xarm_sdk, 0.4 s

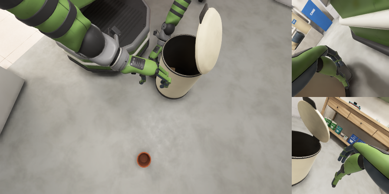R 546 -307 451, 26 9 -96, 90 33 27, 65, tips 15 1 145, 23 80 144, 6 81 144. L 431 -22 78, 22 -11 -97, 19 98 -7, 51, tips 15 -4 146, 23 -71 144, 6 -71 144. Camera 634 -505 913, -15 28 -95, 84 54 3
right.set_servo_cartesian([546.2, -307.3, 450.8, 164.2, -0.1, 110.1])
right.set_gripper_position(466)
right.move_thumb(14.9, 1.0, 145.3)
right.move_index(23.3, 80.5, 144.0)
right.move_middle(5.7, 81.0, 143.7)
left.set_servo_cartesian([430.6, -21.8, 78.4, -175.8, 13.5, 169.8])
left.set_gripper_position(370)
left.move_thumb(15.5, -4.2, 145.5)
left.move_index(23.5, -70.6, 143.8)
left.move_middle(5.9, -70.6, 144.0)

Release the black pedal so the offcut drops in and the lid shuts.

right.set_servo_cartesian([546.1, -307.5, 450.4, 164.2, 0.0, 110.1])
right.move_thumb(14.8, 1.0, 145.3)
right.move_middle(5.7, 81.1, 143.7)
left.set_servo_cartesian([416.6, 59.2, 137.6, -175.8, 13.4, 169.8])
left.set_gripper_position(326)
left.move_thumb(14.5, -10.2, 146.5)
left.move_index(23.5, -70.8, 143.8)
left.move_middle(5.8, -70.6, 144.0)
